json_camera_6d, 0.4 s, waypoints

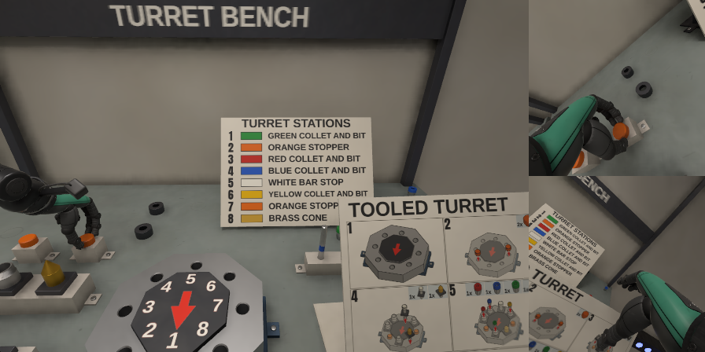R 395 -1 316, -1 63 78, -1 -78 63, 96, tips 15 -12 123, 21 106 124, 4 106 125, -13 107 122, -28 104 102. L -404 137 584, 0 90 44, 2 44 -90, 29, tips 15 -23 124, 24 -66 125, 6 -68 125, -10 -40 66, -21 -39 60. Base. Head -1 15. Camera 443, 0 -90 -44
{"right": {"position": [0.395, -0.001, 0.316], "rotation": [-1.000, 0.003, -0.017, -0.013, -0.780, 0.625], "gripper": 0.096, "thumb": [0.015, -0.012, 0.123], "index": [0.021, 0.106, 0.124], "middle": [0.004, 0.106, 0.125], "ring": [-0.013, 0.107, 0.122], "little": [-0.028, 0.104, 0.102]}, "left": {"position": [-0.404, 0.137, 0.584], "rotation": [1.000, -0.006, 0.021, 0.021, 0.437, -0.899], "gripper": 0.029, "thumb": [0.015, -0.023, 0.124], "index": [0.024, -0.066, 0.125], "middle": [0.006, -0.068, 0.125], "ring": [-0.010, -0.040, 0.066], "little": [-0.021, -0.039, 0.060]}, "base": [0.000, 0.000, 0.000], "head": [-0.024, 0.262]}

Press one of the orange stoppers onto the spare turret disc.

{"right": {"position": [0.395, -0.001, 0.317], "rotation": [-1.000, 0.002, -0.015, -0.011, -0.779, 0.628], "gripper": 0.096, "thumb": [0.015, -0.012, 0.123], "index": [0.021, 0.106, 0.124], "middle": [0.004, 0.106, 0.125], "ring": [-0.013, 0.107, 0.122], "little": [-0.028, 0.104, 0.102]}, "left": {"position": [-0.404, 0.128, 0.580], "rotation": [1.000, -0.006, 0.023, 0.024, 0.443, -0.896], "gripper": 0.010, "thumb": [0.017, -0.043, 0.119], "index": [0.022, -0.058, 0.122], "middle": [0.006, -0.058, 0.122], "ring": [-0.010, -0.040, 0.062], "little": [-0.020, -0.039, 0.056]}, "base": [0.000, 0.000, -0.001], "head": [-0.024, 0.262]}
